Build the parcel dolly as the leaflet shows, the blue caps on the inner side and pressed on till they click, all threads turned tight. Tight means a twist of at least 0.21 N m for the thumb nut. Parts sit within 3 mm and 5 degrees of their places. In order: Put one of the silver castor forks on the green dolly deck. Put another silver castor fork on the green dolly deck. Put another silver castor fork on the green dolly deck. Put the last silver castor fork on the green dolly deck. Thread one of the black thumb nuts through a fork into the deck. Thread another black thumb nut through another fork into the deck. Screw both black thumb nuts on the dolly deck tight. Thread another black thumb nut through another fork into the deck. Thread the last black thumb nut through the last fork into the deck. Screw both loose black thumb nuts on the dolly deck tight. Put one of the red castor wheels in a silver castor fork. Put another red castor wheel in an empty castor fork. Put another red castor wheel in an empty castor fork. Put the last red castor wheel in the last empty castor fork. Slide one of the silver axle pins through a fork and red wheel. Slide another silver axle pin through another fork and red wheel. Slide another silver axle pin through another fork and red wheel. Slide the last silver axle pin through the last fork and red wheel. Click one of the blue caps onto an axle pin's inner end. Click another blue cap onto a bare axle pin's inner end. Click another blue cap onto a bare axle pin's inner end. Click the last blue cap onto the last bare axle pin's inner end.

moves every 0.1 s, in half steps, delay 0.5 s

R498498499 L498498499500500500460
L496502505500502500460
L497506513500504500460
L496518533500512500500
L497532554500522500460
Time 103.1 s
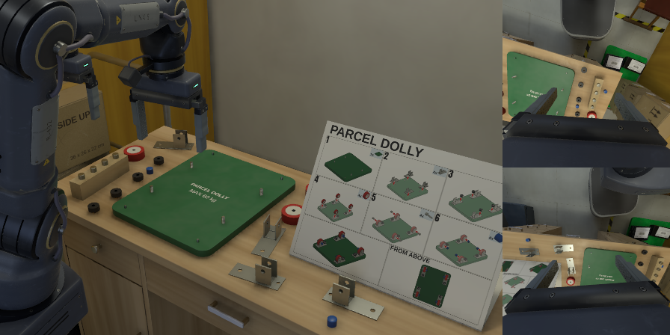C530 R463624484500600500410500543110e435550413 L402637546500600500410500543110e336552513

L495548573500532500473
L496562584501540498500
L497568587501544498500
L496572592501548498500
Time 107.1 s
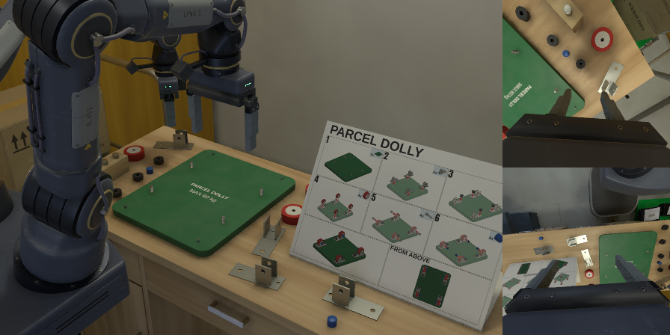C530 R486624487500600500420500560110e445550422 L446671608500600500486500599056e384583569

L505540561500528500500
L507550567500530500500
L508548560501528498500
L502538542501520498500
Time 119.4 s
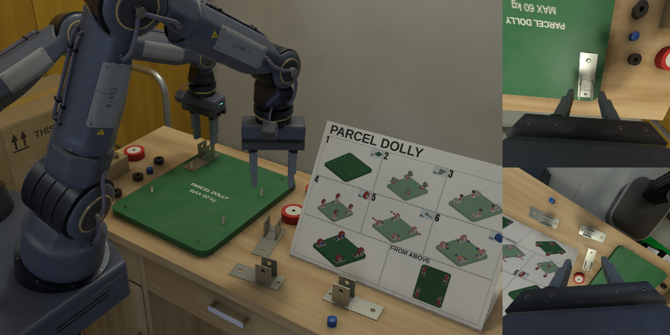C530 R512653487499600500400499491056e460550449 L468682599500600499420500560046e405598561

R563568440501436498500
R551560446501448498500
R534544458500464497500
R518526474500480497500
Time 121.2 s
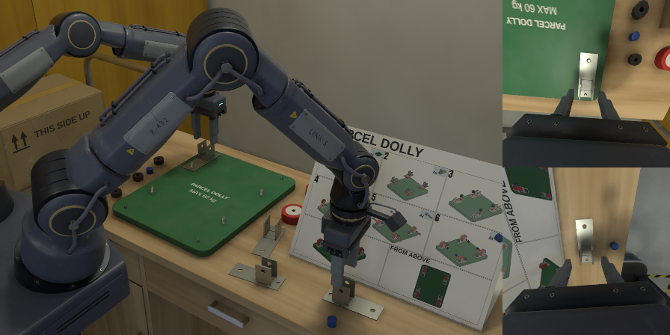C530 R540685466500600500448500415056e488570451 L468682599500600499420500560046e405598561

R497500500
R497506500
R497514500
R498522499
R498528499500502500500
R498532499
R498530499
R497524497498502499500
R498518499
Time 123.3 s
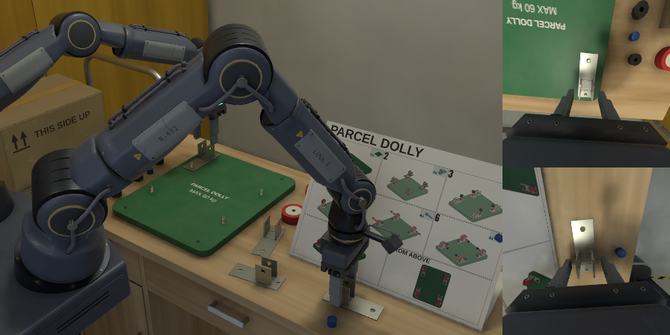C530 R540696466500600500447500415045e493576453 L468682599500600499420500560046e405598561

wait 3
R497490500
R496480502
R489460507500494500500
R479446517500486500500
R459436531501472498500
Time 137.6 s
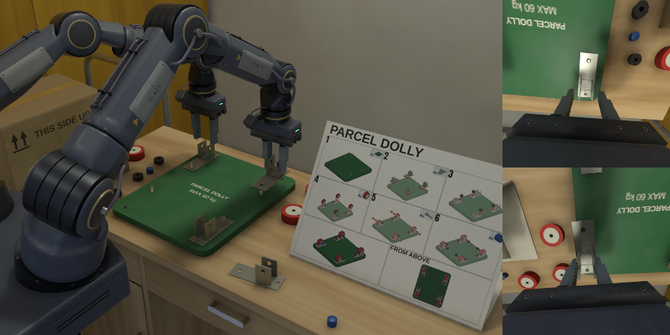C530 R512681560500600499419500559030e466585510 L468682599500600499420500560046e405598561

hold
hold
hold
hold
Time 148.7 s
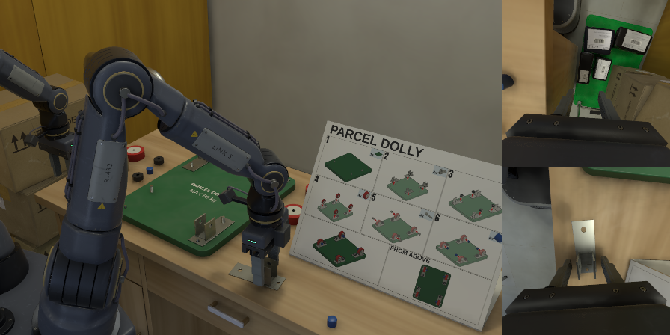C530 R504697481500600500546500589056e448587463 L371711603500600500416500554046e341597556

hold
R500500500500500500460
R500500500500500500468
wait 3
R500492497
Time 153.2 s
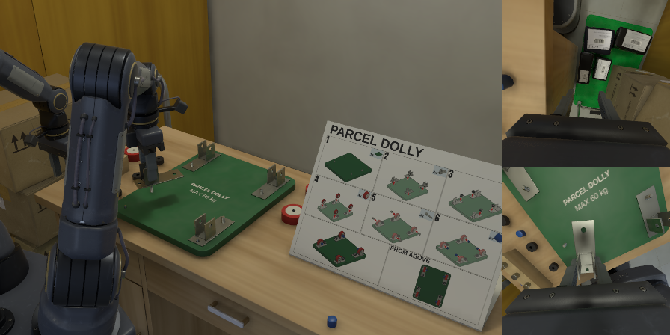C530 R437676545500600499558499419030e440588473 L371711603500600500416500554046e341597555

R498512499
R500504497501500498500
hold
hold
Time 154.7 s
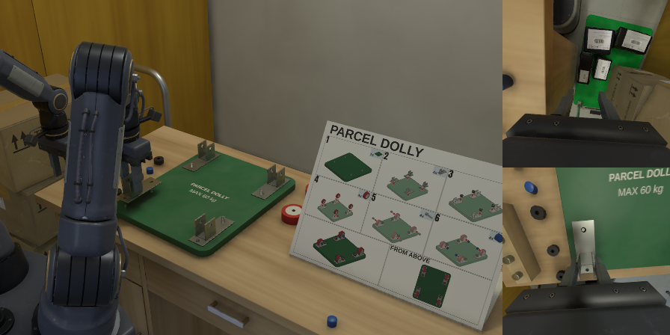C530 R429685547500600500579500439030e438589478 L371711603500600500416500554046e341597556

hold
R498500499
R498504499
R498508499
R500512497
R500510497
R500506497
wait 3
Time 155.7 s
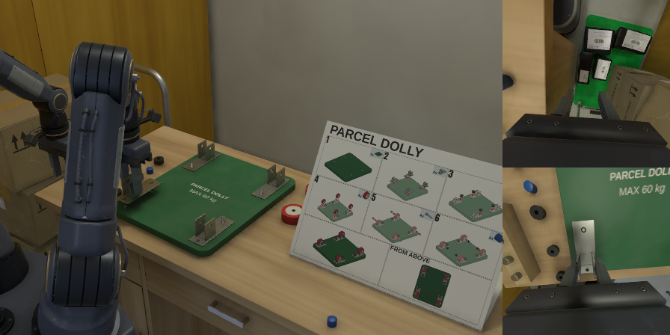C530 R429687547500600500579500439030e438589479 L371711603500600500416500554046e341597556

R501500498
hold
R500504497
R498508499
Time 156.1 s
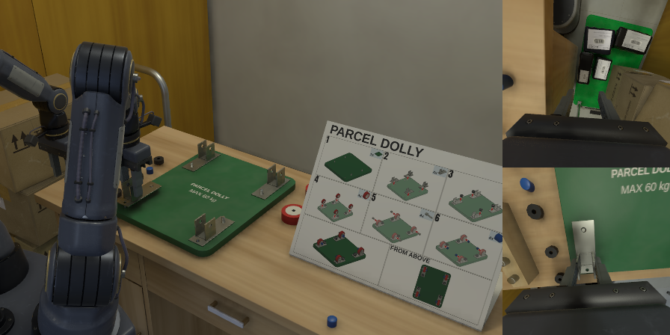C530 R429688546500600500579500439030e438589480 L371711603500600500416500554046e341597556

R498510499
R501510498
hold
R500504497
hold
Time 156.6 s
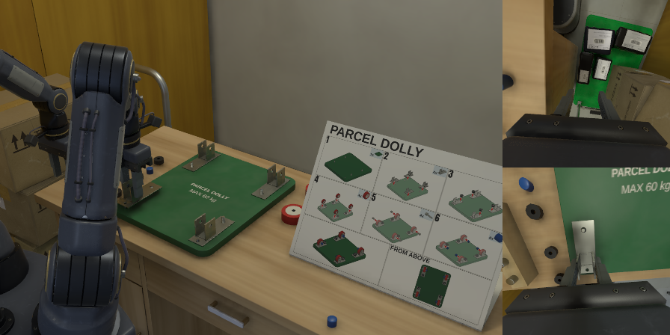C530 R429690547500600500579500439030e438590480 L371711603500600500416500554046e341597556

hold
hold
hold
R501500498500500500516
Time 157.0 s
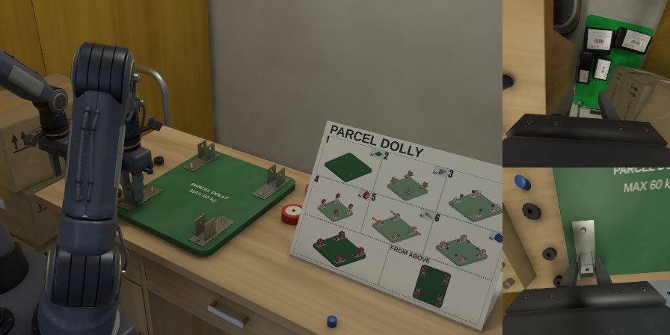C530 R429691547500600500579500439030e438590481 L371711603500600500416500554046e341597556

hold
hold
hold
hold
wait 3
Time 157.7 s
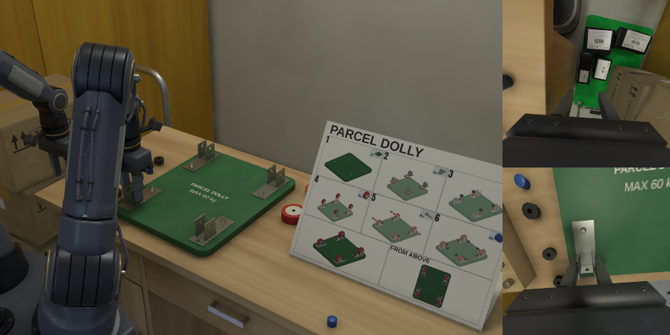C530 R429692547500600500579500439037e438590482 L371711603500600500416500554046e341597556

R500494497
R500490497
R498482499
R500474497
R498466499
R498464499
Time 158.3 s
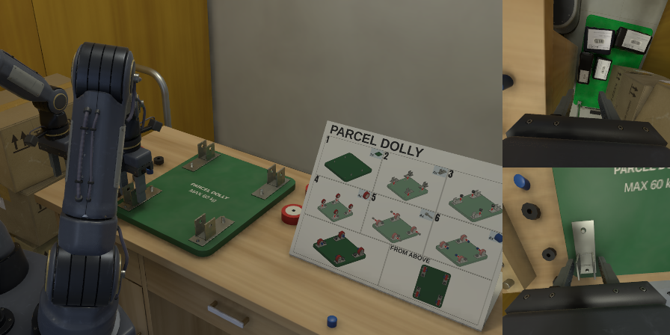C530 R429691547500600500579500439046e438590481 L371711603500600500416500554046e341597556

R492466507
R487472513
R476480524500502500500
R467490532500504500500
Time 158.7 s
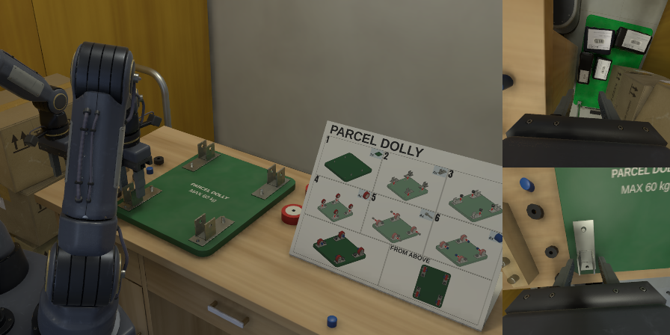C530 R428687546500600500579500439046e439589479 L371711603500600500416500554046e341597556

R460506540500506500500
R459524541500508500500e466520549
R463542540500508500500
R471550530500506500500
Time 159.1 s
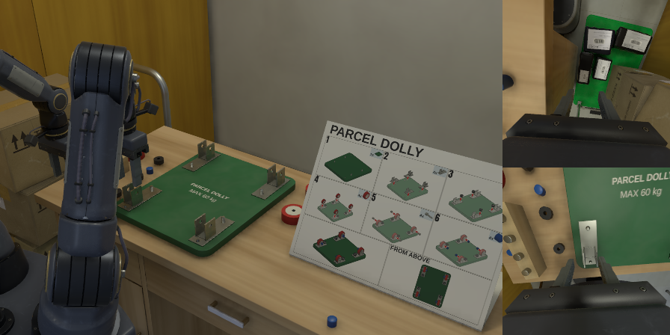C530 R426681550500600500579500439046e438589479 L371711603500600500416500554046e341597556

R482542519502504501500
R491530508502504501500
R496514502
hold
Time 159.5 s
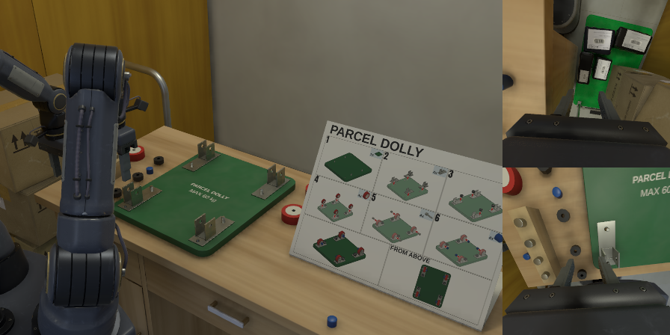C530 R417685558500600499576499435046e431593489 L370711603500600500416500554046e341597555

hold
hold
R501500498
hold
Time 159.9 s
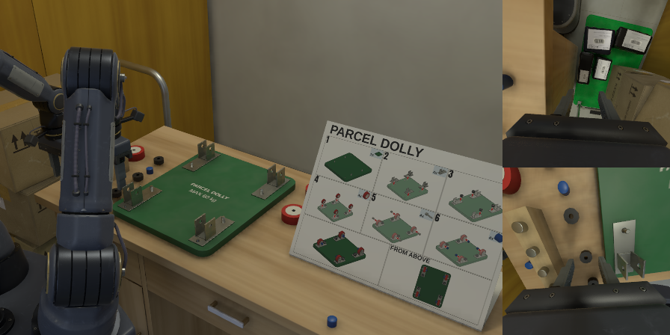C530 R415692561500600500574500433046e429596494 L371711603500600500416500554046e341597555

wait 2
R500502497
R500506497
R501514498
R503522497
R503526497
R500524497
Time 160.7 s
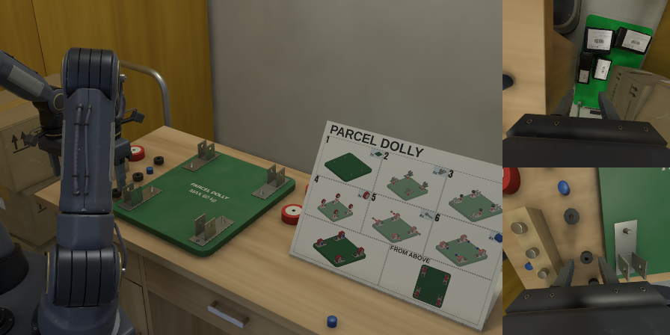C530 R415692561500600500574500433046e429596494 L370711603500600500416500554046e341597555

R500518497
R501510498
R501504498
hold
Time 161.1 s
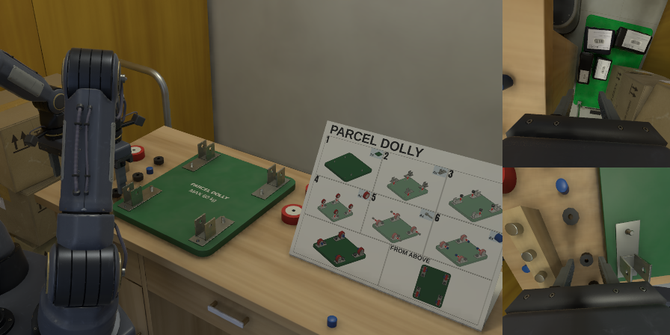C530 R415696561500600500574500433046e429597496 L370711603500600500416500554046e341597555

hold
R501498498500500500476
hold
hold
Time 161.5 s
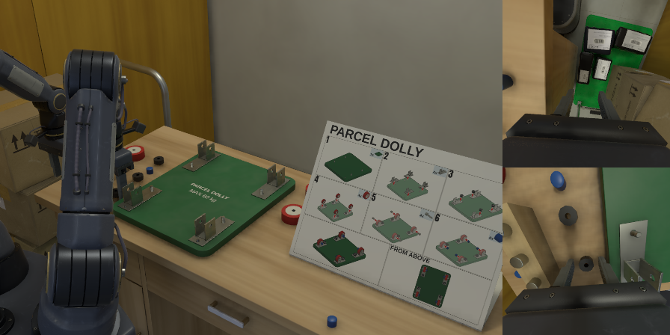C530 R415700561500600500574500433046e429598497 L370711603500600500416500554046e341597555

R500498497
hold
hold
hold
R500498497500500500495
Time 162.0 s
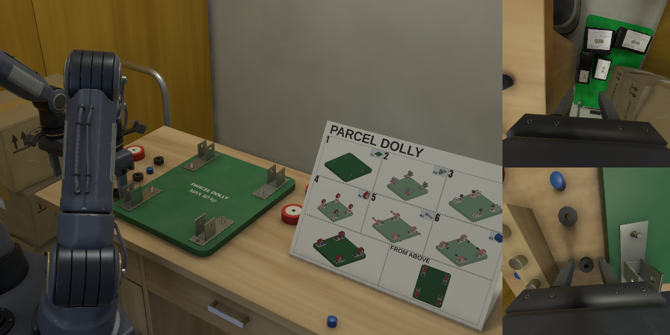C530 R415700561500600500574500433033e429598497 L370711603500600500416500554046e341597555

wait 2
R501490498 L503486500
R501478498 L504472501500498500500
R503454497503504500500 L515446504
R503430497501512498500 L523424506500496500500
R504402495500526500500e494476462 L541408510500496500500
R505388494500538500500e493476458 L554408513500494500500
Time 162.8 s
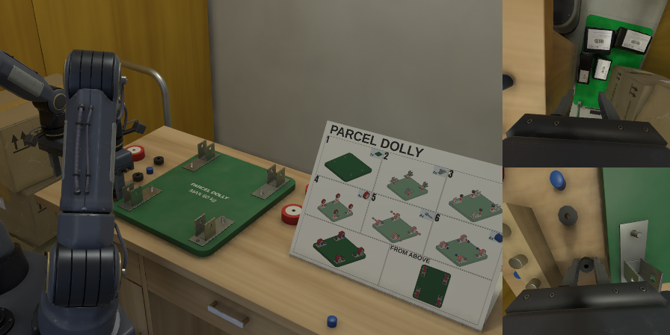C530 R415699561500600499574500433026e429598497 L370711603500600500416500554046e341597555

R509378492500550500500e493476458 L572418512500494500500
R513374490500562500500e492480463 L589434510500494500500
R514376488499566502500e492484468 L603462506500496500500
R517376485499568502500e493490474 L611482502500494500500
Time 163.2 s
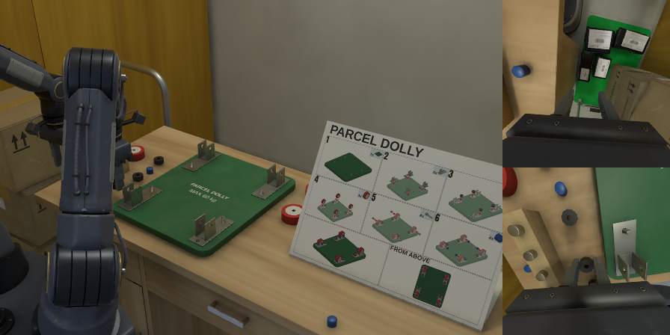C530 R416688561500600500570500429026e429594491 L374699604500600500415500552046e340594550

R522378482498570499500e495492478 L616502496500494500500
R529388477498568499500e497492482 L614516492500496500500
R541408469500568500500e503490477 L614526486501498498500
R553438460500568500500e509490469 L610532481501498498500
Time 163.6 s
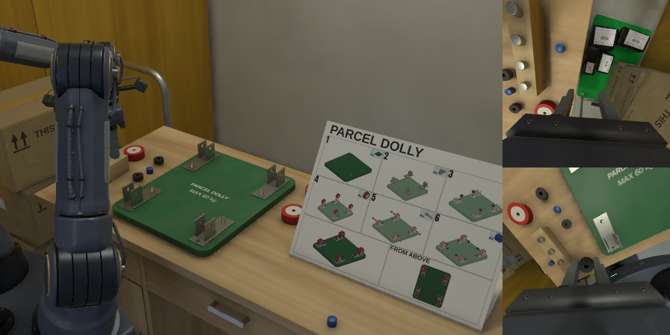C530 R417663560500600501538501408026e428590483 L390683607500600500413500549046e346594551

R562484455500568500500e515490458 L600532478
R564530452500568500500 L584528478
R555572457498566499500 L555520483
R546596462498564499500 L533512488
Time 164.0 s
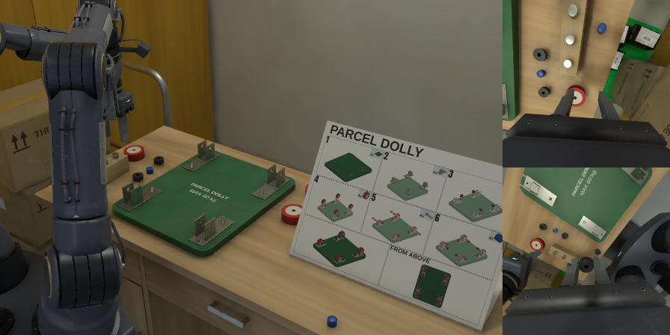C530 R423639556500600500490500400026e428587477 L414685606500600499411500546046e362600557

R538612469500558500500 L515506494
R533612472500546500500
R528618474500530500500e499500507
R525616479501516498500
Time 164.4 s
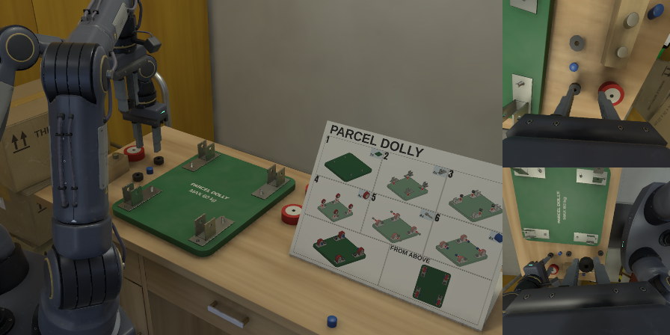C530 R435639547500600500444500417026e431585468 L433691602500600500411500545046e375606559

R519606482
R515594484
R509564489
R505538494
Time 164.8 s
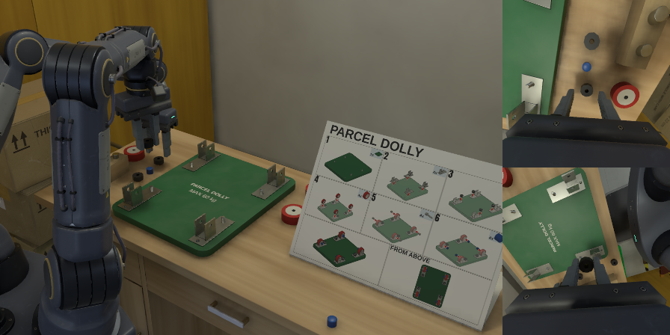C530 R443662541500600499417499444026e433585466 L436692601500600500411500545046e376606559

R503516497
hold
R498498499
hold
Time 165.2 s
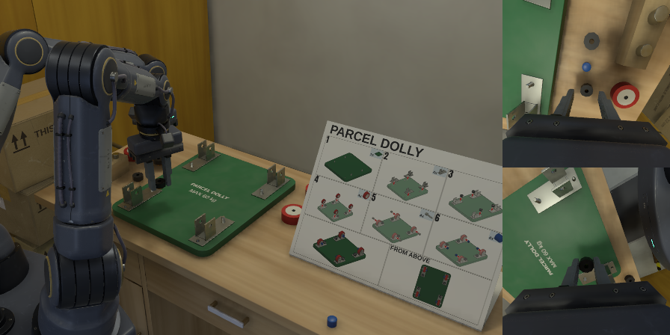C530 R447684538500600500415500448026e433586472 L436692601500600500411500545046e376606559

hold
hold
hold
hold
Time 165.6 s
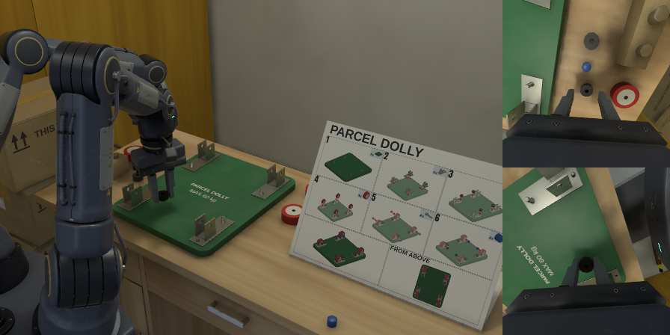C530 R447687538500600500415500447026e433586473 L436692601500600500411500545046e376606559

R497500500
hold
R498498499
hold
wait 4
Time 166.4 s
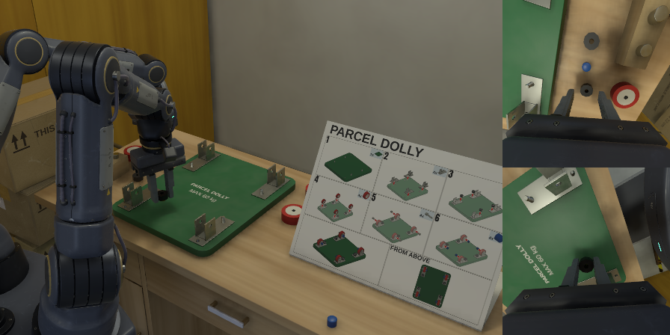C530 R447687538500600500415500447026e433586473 L436692601500600500411500545046e376606559

L498502499
L498506499
L498514499
L498522499
L498526499
L498524499
L498518499
L498510499
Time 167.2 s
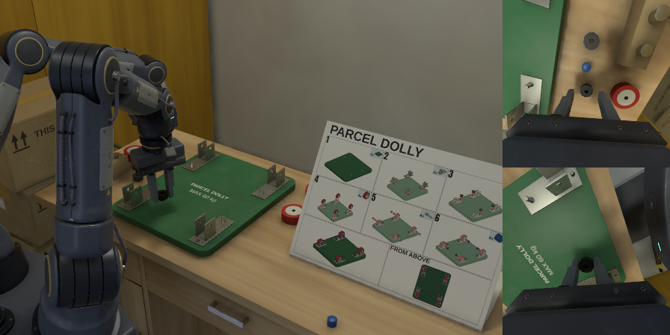C530 R447687538500600500415500447026e433586473 L436693601500600500411500545046e376607559

hold
hold
L500500500500500500476
hold
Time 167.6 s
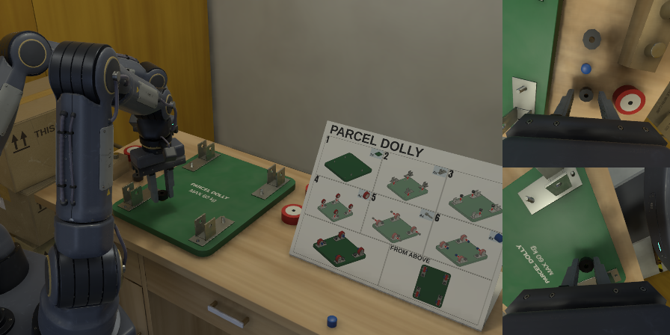C530 R447687538500600500415500447026e433586473 L436699601500600500411500545046e377608560

L500498497
hold
hold
hold
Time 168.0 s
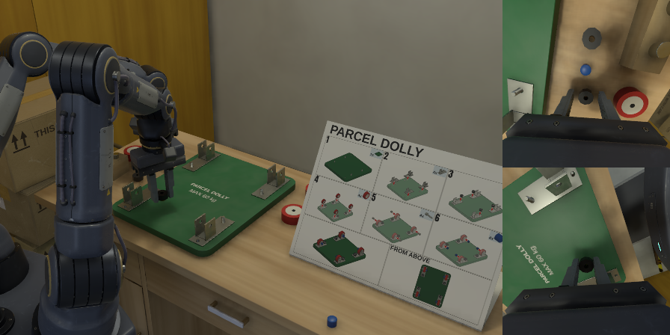C530 R447687538500600500415500447026e433586473 L436700602500600500411500545046e377608560

hold
L500498500500500500496
hold
hold
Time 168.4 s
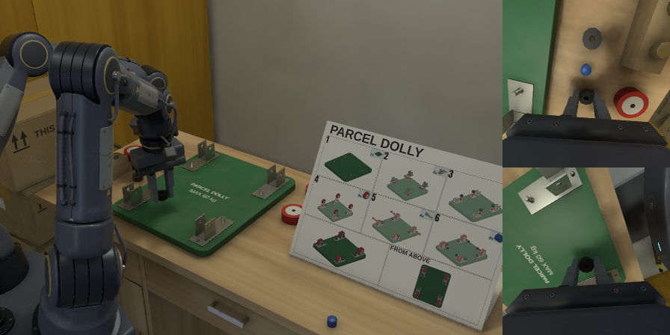C530 R447687538500600500415500447026e433586473 L436700601500600500411500545025e377608560

hold
R504496501500494500500 L500492497500498500500
R507494503500486500500 L500482497500494500500
R517494508500470500500 L507468495500482500500
R524496512500454500500 L512460492500468500500
R532500511500438500500e524508514 L522462489500450500500
R537502509500428500500e527508511 L526466487500434500500
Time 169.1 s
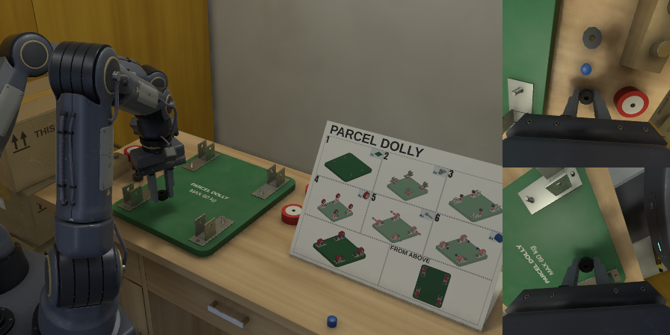C530 R447687538500600500415500447026e433586473 L436700602500600500411500545025e378608560

R541504507500424500500e532510508 L532474482500424500500
R543504501500422500500e536510506 L535480479500420500500
R541504497502422501500e536508500 L536486478500420500500
R542502493503424500500 L536484478500420500500
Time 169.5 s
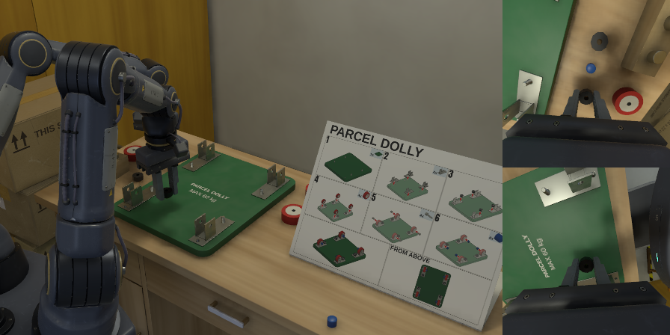C530 R451686540500600500431500427026e437587475 L438693601500600500404500529025e379607557

R549500483501426498500 L536486478500418500500
R554496474500436500500 L533488478500420500500
R561490459500450500500 L534488476500418500500
R564488446500468500500 L533490475500420500500
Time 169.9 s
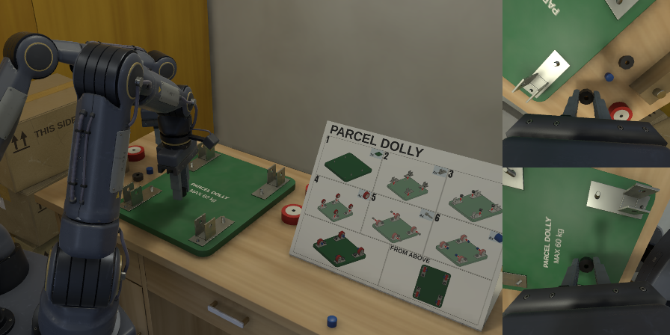C530 R460687541500600499479499402026e444589475 L444689597500600500403500476025e385607552

R555490441500484500500 L531494474500426500500
R540494447 L524500476500434500500
R523502462 L517508483500450500500
R512508476498500499500 L509512489500468500500
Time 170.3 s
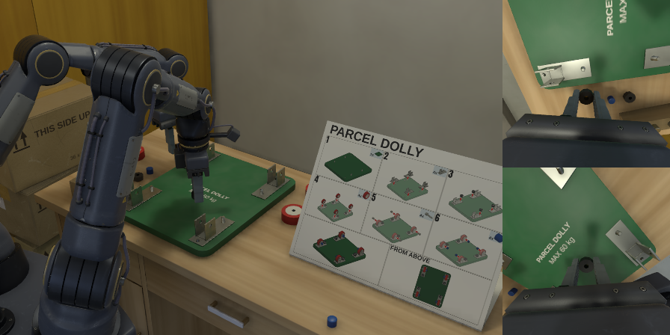C530 R470687537500600500528500404026e451590471 L452686593500600499432500426025e392608547

R503510490 L504510495500484500500
R500506497 L500506497
L498502499
R498500499
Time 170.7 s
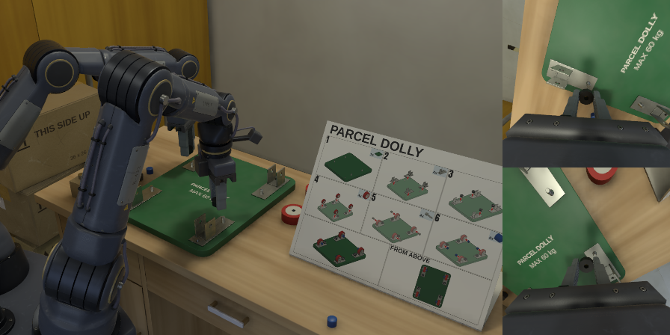C530 R481686526499600500538501408026e454589463 L458685588500600499477500403025e397610542

hold
hold
hold
hold
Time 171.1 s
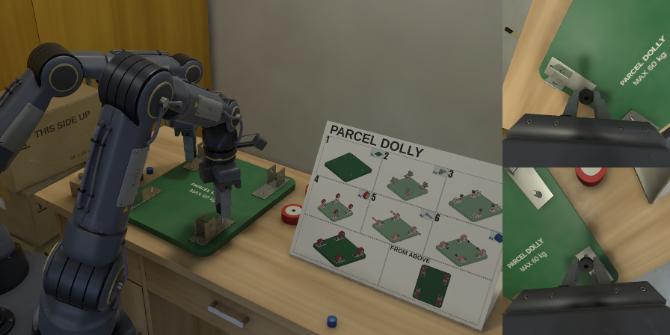C530 R482688524500600500538500408026e455589463 L459688587500600500487500401025e398610542

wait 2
L497500500500498500500
L497504500
L497508500
L497512500
L498514499
L498512499
L498506499
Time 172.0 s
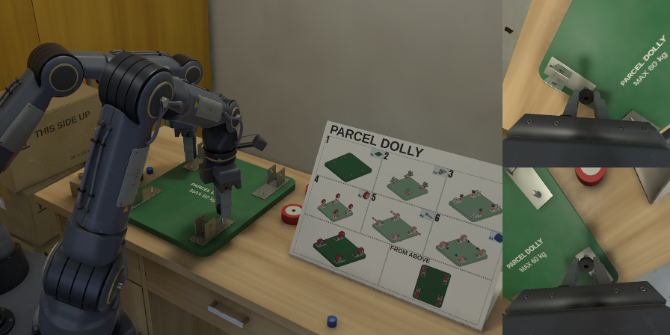C530 R482688524500600500538500408026e455589463 L459688587500600500488500401025e398611542

L497502500
hold
hold
hold
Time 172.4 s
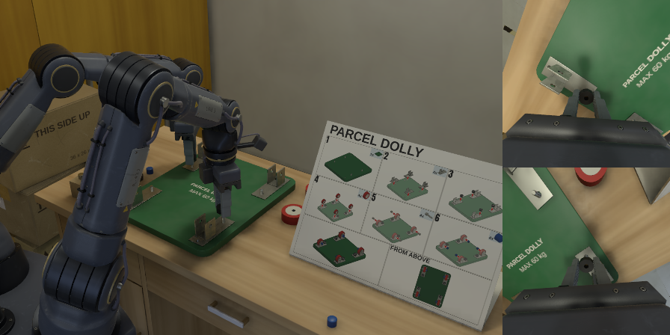C530 R482688524500600500538500408026e455589463 L459691587500600499488499401025e398611542

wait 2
R498504499
R500508500500498500500
R498512499
R497512500
R497510500
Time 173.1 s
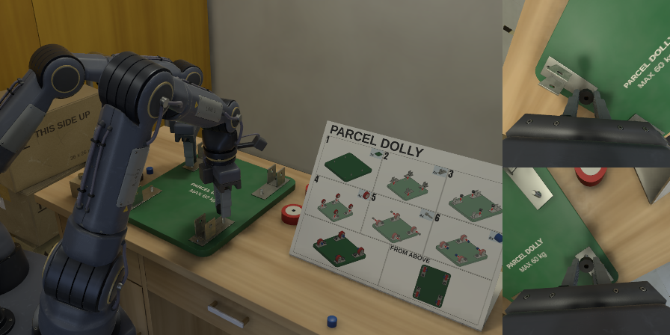C530 R482688524500600500538500408026e455589463 L459691587500600499488499401025e398611542

R499506502
R498504499
hold
hold
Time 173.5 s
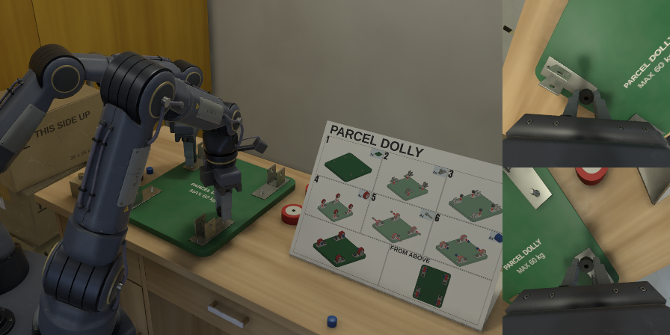C530 R482690524500600500539500408026e455590464 L459691587500600500488500401025e398611542

hold
R498500499 L498502499
R498504499 L498504499
R498506499 L498506499
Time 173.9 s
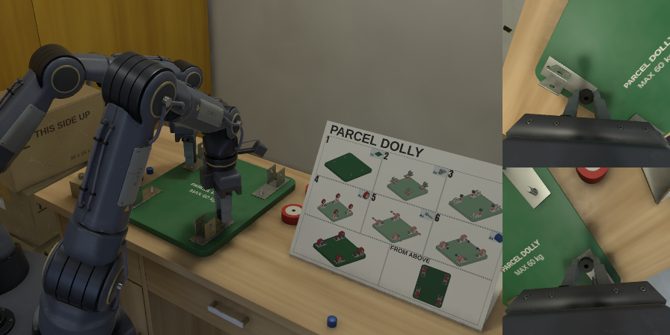C530 R482692524500600500539500408026e455590465 L459691587500600499488499401025e398611542

R498506499500504500500 L498506499500504500500
R498504499500524500500 L498504499501524498500
R498500499500550500500e486496512 L498500499501548498500
R498500499500578500500 L498500499500576500500
R498500499500598500500 L498500499500598500500
R498500499500608500500 L498500499500608500500
